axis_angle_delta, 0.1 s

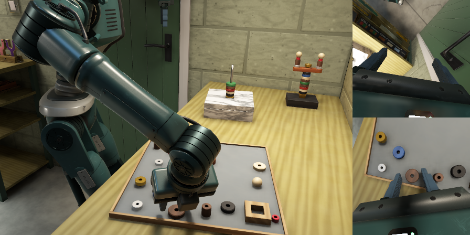R 282 -572 40, -6 50 -86, 99 12 0, 48. L 330 350 305, 0 0 -100, 0 100 0, 110. Base. Camera 220 -1041 436, 11 91 -40, 99 -12 1

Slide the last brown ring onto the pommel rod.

right position: 0.0 0.0 -0.4; rotation: -0.91 -0.10 -0.40 0.1
left position: 0.0 0.0 0.0
base: 0.0 0.0 0.0
